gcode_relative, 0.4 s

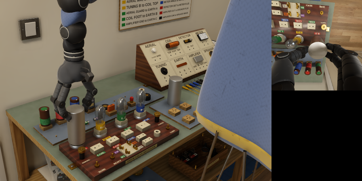R 591 207 162, 0 3 -100, 0 100 3, 48, tips 0 -35 176, 15 37 178, -15 35 178. Base. Camera -166 665 670, 65 -62 -44, -68 -73 4

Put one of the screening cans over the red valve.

G91 G1 X0.6 Y0.5 Z-8.9 A0.0 B0.0 C0.0 S33.4
